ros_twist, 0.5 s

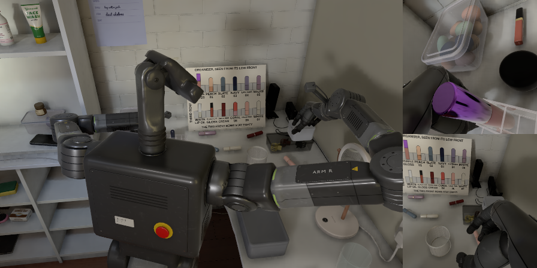R 417 -348 283, 0 50 -87, 100 0 0, 20, tips 15 22 124, 15 71 125, 6 44 74, -10 40 66, -21 39 60. L 507 271 15, 0 0 -100, -56 -83 0, 8, tips 15 -30 124, 15 -63 126, 6 -44 74, -10 -40 66, -21 -39 59. Base. Camera -492 -270 862, 79 21 -58, 26 -97 -1

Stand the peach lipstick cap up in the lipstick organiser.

right_twist: {linear: {x: 0.001, y: 0.000, z: 0.000}, angular: {x: 0.00, y: 0.00, z: 0.00}}
right_gripper: {position: 0.020}
right_thumb: {thumb_x: 0.000, thumb_y: 0.000, thumb_z: 0.000}
right_index: {index_x: 0.000, index_y: 0.000, index_z: 0.000}
right_middle: {middle_x: 0.000, middle_y: 0.000, middle_z: 0.000}
right_ring: {ring_x: 0.000, ring_y: 0.000, ring_z: 0.000}
right_little: {little_x: 0.000, little_y: 0.000, little_z: 0.000}
left_twist: {linear: {x: -0.013, y: 0.010, z: 0.054}, angular: {x: 0.08, y: 0.12, z: 0.00}}
left_gripper: {position: 0.006}
left_thumb: {thumb_x: 0.000, thumb_y: 0.000, thumb_z: 0.000}
left_index: {index_x: 0.000, index_y: 0.000, index_z: 0.000}
left_middle: {middle_x: 0.001, middle_y: 0.000, middle_z: -0.003}
left_ring: {ring_x: 0.000, ring_y: -0.001, ring_z: -0.003}
left_little: {little_x: 0.000, little_y: 0.000, little_z: 0.000}
cmd_vel: {linear: {x: 0.000, y: 0.000}, angular: {z: 0.000}}
